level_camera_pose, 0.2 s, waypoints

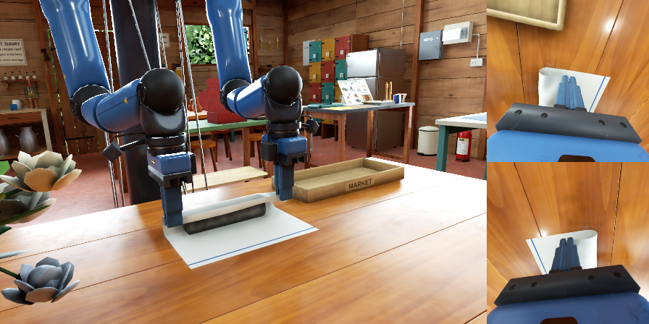R -136 233 588, -1 100 0, -49 -1 87, 2. L 75 235 705, -1 100 1, 48 1 -88, 2. Base. Camera 284, -1 22 97, 100 5 0
R466558397499600500451499587002 L519559426499600501548501412002 B500500500

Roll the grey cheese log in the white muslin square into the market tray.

R466562397500600500451500587022 L519562427500600500548500412022
